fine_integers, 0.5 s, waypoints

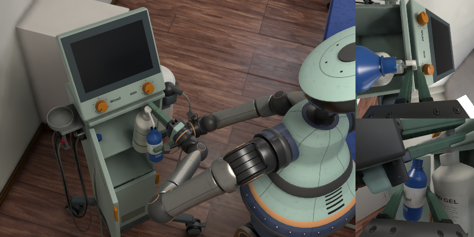R 420 301 941, 9 100 -2, 97 -9 -21, 53. L 495 268 1050, 95 26 18, -18 -2 98, 11. Camera -436 805 2414, 49 -35 -80, -51 -86 5
42048,30081,94076,-13730,-10128,-11180,5347,49531,26758,105012,9288,12624,14743,1094

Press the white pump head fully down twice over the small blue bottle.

42281,30165,93962,-13787,-10041,-11084,4776,49805,26829,102212,9420,12821,14634,0
